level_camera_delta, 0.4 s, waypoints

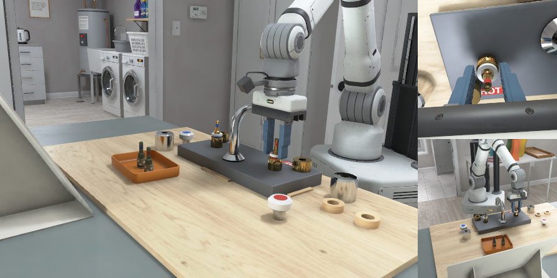R 147 233 804, 1 100 1, -59 0 81, 32. Camera 1117, 1 26 97, 100 -3 0

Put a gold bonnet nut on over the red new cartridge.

R500500500499500500511
